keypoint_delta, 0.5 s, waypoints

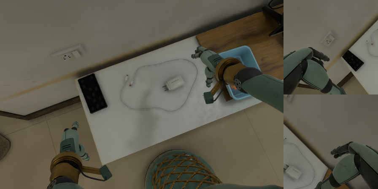R 174 601 209, 0 100 0, -36 0 93, 81, tips 13 -10 103, 18 89 104, 3 90 105. L -173 593 2, 0 100 0, 36 0 -93, 61, tips 13 11 103, 13 -89 104, 5 -37 63. Camera 917, -1 98 22, 100 1 0

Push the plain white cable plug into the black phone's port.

R500620501499501499499501499 L499620500502501497499501505t500500500i501500500m500500500
